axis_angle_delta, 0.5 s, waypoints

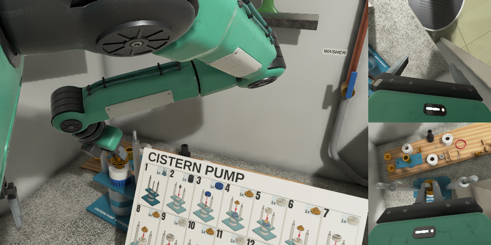R 464 -282 975, 37 -44 -82, -76 -65 0, 16. L 347 3 942, 0 0 -100, 0 100 0, 110. Base. Camera -203 -198 1402, 83 -32 -46, -36 -93 0

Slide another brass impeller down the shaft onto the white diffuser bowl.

right position: 0.0 0.0 -1.2; rotation: 0.75 -0.19 0.64 0.1; gripper: 3.2
left position: 0.0 0.0 0.0; rotation: -0.88 -0.48 -0.01 0.1
base: 0.0 0.0 0.0
